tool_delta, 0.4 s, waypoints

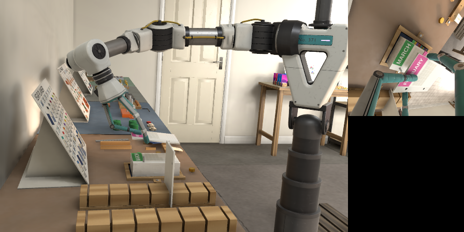R -106 304 1134, 46 88 10, 87 -47 17, 88, tips 0 24 184, 57 30 201, -57 30 202. Base. Camera 1222, 1 19 98, 100 -6 0

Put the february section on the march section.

R512480541490500501485t500500500i489498500m511498500 B500500500
